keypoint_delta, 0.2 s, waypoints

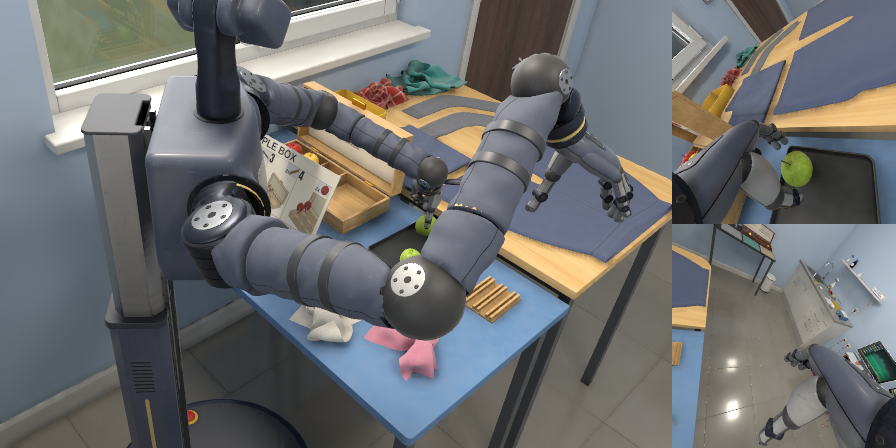R 381 525 777, 0 100 0, 100 0 9, 96, tips 15 -12 123, 21 106 124, 4 106 125, -13 107 122, -28 104 102. L 313 995 1387, 0 100 1, -16 1 -99, 67, tips 15 -6 124, 24 -88 125, 6 -88 126, -10 -40 66, -21 -39 59. Base. Camera 1061, 4 60 80, 100 -7 0

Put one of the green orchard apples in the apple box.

R500500500 L500510500499501496501501505t500500500i500500500m500500500r500500500l500500500 B500500500
